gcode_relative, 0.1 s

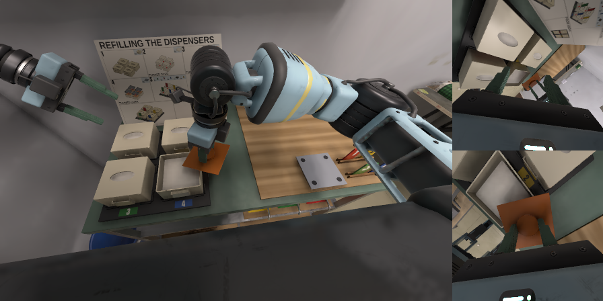R 424 10 964, 1 14 -99, 90 -44 -5, 42. L 544 261 1042, 0 -65 -76, 42 -69 59, 70. Base. Head -8 55. Camera 185 -10 1301, 57 -8 -82, -14 -99 0

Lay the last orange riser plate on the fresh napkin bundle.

T1 G91 G1 X-3.6 Y20.9 Z-1.0 A0.7 B-0.9 C6.6 S29.8
